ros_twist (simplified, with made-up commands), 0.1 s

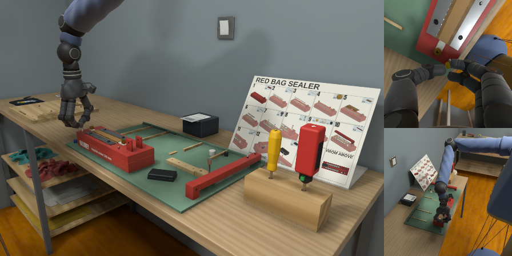R 494 166 92, 2 3 -100, -80 -60 -4, 4, tips 0 -15 159, 15 13 160, -15 10 159. Camera 260 -917 406, 54 79 -30, 82 -57 0

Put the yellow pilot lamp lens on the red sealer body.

twist: {linear: {x: -0.009, y: -0.017, z: -0.019}, angular: {x: 0.00, y: 0.00, z: 0.00}}
gripper: {position: 0.001}
thumb: {thumb_x: 0.000, thumb_y: 0.000, thumb_z: 0.000}
index: {index_x: 0.000, index_y: 0.000, index_z: 0.000}
middle: {middle_x: 0.000, middle_y: 0.000, middle_z: 0.000}
